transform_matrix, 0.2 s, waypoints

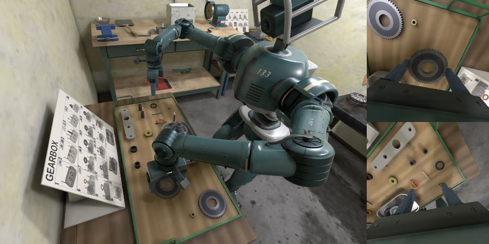R 443 -267 170, 0 0 -100, -42 -91 0, 66. L 529 214 110, 0 0 -100, 100 0 0, 92. Base. Camera 622 505 676, -31 -67 -68, -93 36 7
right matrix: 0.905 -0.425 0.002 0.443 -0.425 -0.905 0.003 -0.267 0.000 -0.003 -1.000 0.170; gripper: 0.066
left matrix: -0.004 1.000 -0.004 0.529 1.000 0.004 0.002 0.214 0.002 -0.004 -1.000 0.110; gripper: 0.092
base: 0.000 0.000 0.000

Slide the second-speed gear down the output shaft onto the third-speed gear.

right matrix: 0.905 -0.424 0.002 0.443 -0.424 -0.905 0.003 -0.267 0.000 -0.004 -1.000 0.170
left matrix: -0.006 1.000 -0.004 0.482 1.000 0.006 0.002 0.126 0.002 -0.004 -1.000 0.140; gripper: 0.082
